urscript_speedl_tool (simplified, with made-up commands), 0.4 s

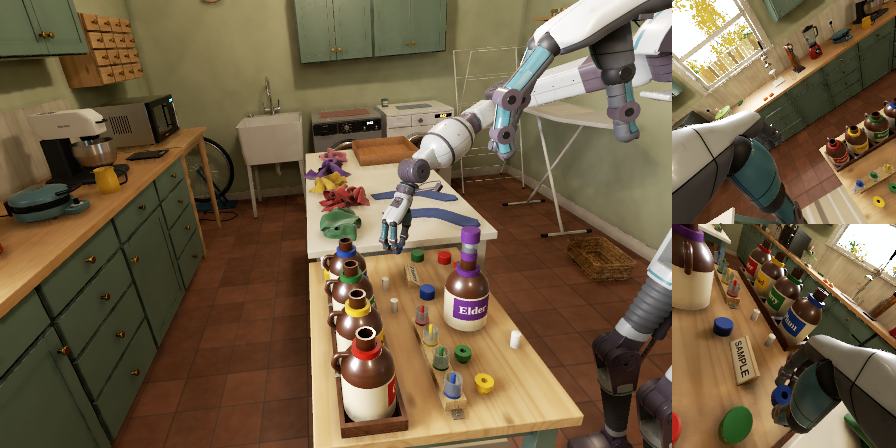R 156 628 1152, -1 100 0, -72 -1 -69, 28, tips 21 32 153, 35 79 155, 9 80 154. L 250 114 442, 0 100 0, 100 0 6, 119, tips 22 14 152, 30 -130 154, 6 -130 154. Camera 664, -3 42 91, 100 8 0

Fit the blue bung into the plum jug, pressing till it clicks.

right: speedl(in_tool([0.016, 0.161, -0.176, -0.07, -0.04, 0.00]), a=5)
right: rq_move(227)
right: set_thumb([0.000, 0.002, 0.000])
right: set_index([-0.003, -0.002, -0.001])
right: set_middle([0.001, -0.003, 0.000])
left: speedl(in_tool([0.000, 0.000, 0.000, 0.00, 0.00, 0.00]), a=5)
left: rq_move(0)
left: set_thumb([0.000, 0.000, 0.000])
left: set_index([0.000, 0.000, 0.000])
left: set_middle([0.000, 0.000, 0.000])
